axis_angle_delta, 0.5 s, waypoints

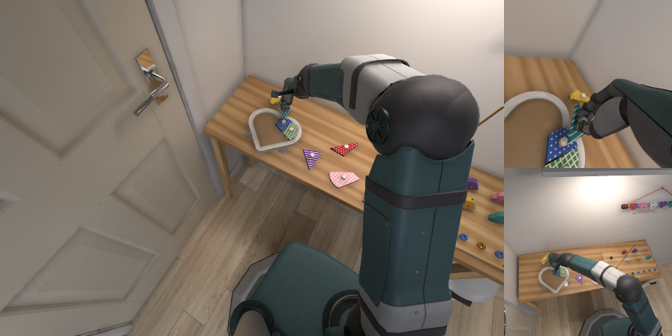R 518 454 80, -7 6 -100, 81 59 -2, 7, tips 15 35 125, 24 55 126, 7 58 126. Camera -9 211 689, 37 28 -89, 59 -80 0

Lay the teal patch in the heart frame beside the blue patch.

position: -3.1 3.1 -2.4; rotation: 0.59 0.60 0.54 2.1; gripper: 0.0; thumb: 0.0 0.7 -0.2; index: -0.1 -0.3 -0.1; middle: 0.0 -0.3 -0.1
